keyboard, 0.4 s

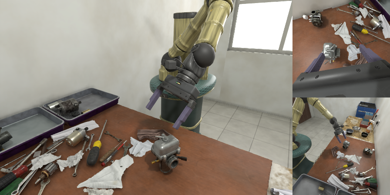R 43 272 472, -58 74 -35, -64 -14 76, 110. Camera 437, -1 41 91, 100 3 0

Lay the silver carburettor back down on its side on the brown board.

> d48 f39 s24 k10 e8 j2
